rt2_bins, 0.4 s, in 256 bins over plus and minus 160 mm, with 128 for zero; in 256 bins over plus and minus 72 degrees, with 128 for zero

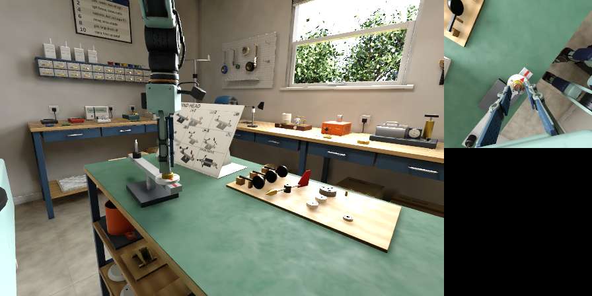R 377 201 136, -1 0 -100, -67 -74 1, 36. Base. Camera 122 -257 294, 68 70 -23, 72 -69 2

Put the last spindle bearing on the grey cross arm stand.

0 150 104 162 128 128 128 188 128 128 128
